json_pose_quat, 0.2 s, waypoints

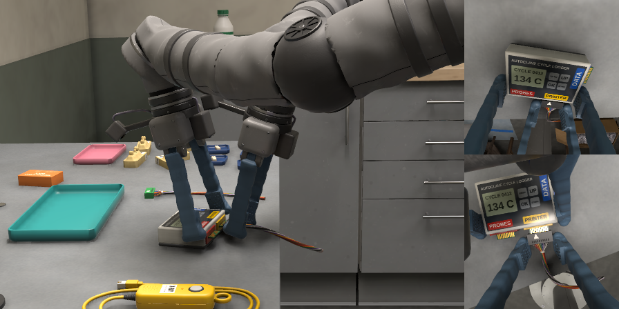R 531 23 23, 27 -1 -96, -4 -100 0, 33. L 577 43 31, -26 1 -97, -4 -100 0, 99. Camera 263 1030 367, 26 -94 -23, -97 -26 -3
{"right": {"position": [0.531, 0.023, 0.023], "rotation": [0.003, 0.990, -0.020, 0.138], "gripper": 0.033}, "left": {"position": [0.577, 0.043, 0.031], "rotation": [0.000, -0.991, 0.020, 0.129], "gripper": 0.099}}

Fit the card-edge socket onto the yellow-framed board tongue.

{"right": {"position": [0.539, 0.022, 0.023], "rotation": [0.002, 0.990, -0.020, 0.140], "gripper": 0.020}, "left": {"position": [0.576, 0.043, 0.025], "rotation": [0.000, -0.991, 0.020, 0.130], "gripper": 0.088}}
